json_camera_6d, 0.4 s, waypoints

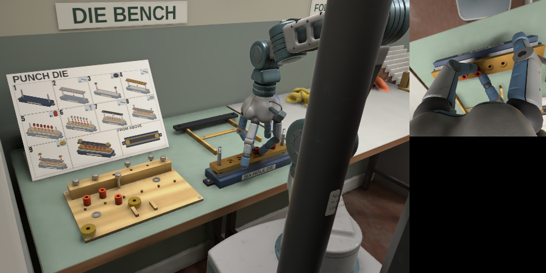R 147 31 955, -4 90 44, -89 -23 39, 11, tips 0 -14 157, 98 0 156, 0 16 157, -98 0 155. Base. Camera 514, 4 -89 -44
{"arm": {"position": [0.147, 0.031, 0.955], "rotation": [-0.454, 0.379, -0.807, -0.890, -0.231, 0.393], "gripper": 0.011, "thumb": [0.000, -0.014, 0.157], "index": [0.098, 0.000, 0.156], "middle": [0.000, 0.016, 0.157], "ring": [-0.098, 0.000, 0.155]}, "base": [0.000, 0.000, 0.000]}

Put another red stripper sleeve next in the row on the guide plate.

{"arm": {"position": [0.147, 0.031, 0.955], "rotation": [-0.520, 0.360, -0.775, -0.853, -0.259, 0.452], "gripper": 0.014, "thumb": [0.000, -0.017, 0.157], "index": [0.098, 0.000, 0.156], "middle": [0.000, 0.018, 0.157], "ring": [-0.098, 0.000, 0.155]}, "base": [0.000, 0.000, 0.001]}
